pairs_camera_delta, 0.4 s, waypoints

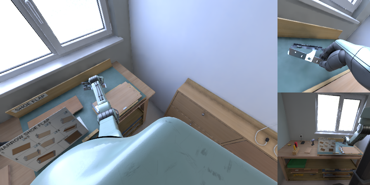R -396 -59 1017, -21 56 80, -5 -82 57, 0, tips 22 49 148, 36 61 149, 12 64 150, -14 51 68. Base. Head -52 55. Camera 933, 0 -57 -82

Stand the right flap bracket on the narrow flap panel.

position x=+123 y=+36 z=-28 rotation rx=-0.8 ry=+15.9 rz=+21.6 thumb thumb_x=+1 thumb_y=+34 thumb_z=-17 index index_x=-9 index_y=-16 index_z=-8 middle middle_x=-5 middle_y=-17 middle_z=-10 ring ring_x=+0 ring_y=-1 ring_z=+0 | base forward=+0 left=+0 turn_left=+0.0
